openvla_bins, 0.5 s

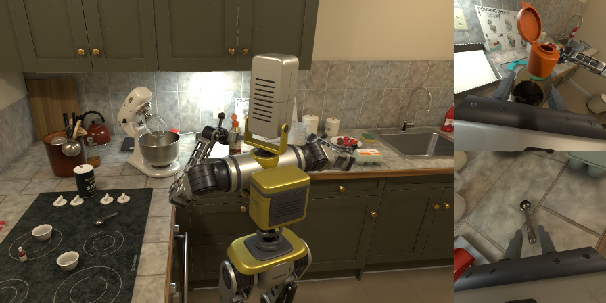R 541 37 1872, 42 46 78, 77 28 -58, 32. L 48 -75 1540, 57 0 82, 80 26 -55, 59. Base. Camera 842, 1 -91 -42

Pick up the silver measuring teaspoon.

135 136 141 128 128 128 74 128 128 128 128 128 128 114 128 128 128
